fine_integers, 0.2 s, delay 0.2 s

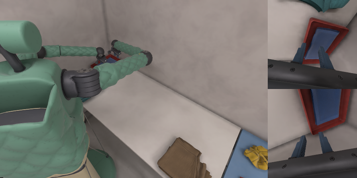R 968 -420 163, 38 1 -93, 72 62 30, 35. L 850 -263 163, 37 0 -93, 67 69 27, 35. Base. Camera -469 -400 1124, 68 -10 -73, -15 -99 0
96752,-42000,16349,12093,25071,2474,3480,84956,-26281,16286,11026,25545,2187,3463,0,0,0

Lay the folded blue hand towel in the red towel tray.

88975,-46885,18665,11735,25517,2079,4580,80565,-29355,18210,10394,26075,1687,4563,3,2,5
